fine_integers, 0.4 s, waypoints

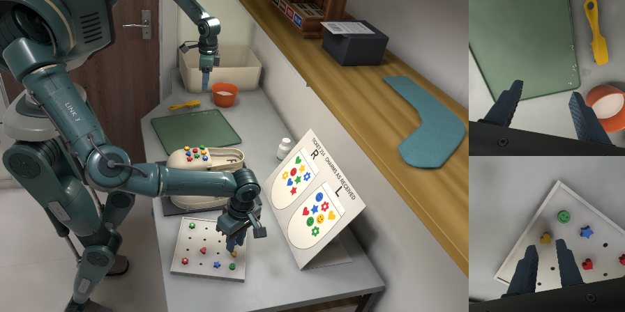R 524 -306 59, 0 1 -100, -70 -71 0, 24. L 389 336 181, 0 1 -100, 0 100 1, 60. Base. Camera 453 -982 868, 5 79 -61, 99 2 10
52408,-30561,5886,-29029,11905,62,2400,38886,33645,18059,-65,-31412,-114,5988,0,0,0

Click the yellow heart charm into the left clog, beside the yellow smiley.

52406,-30558,4786,-29040,11897,22,2400,38876,33647,18051,-67,-31414,-111,5988,4,-3,0
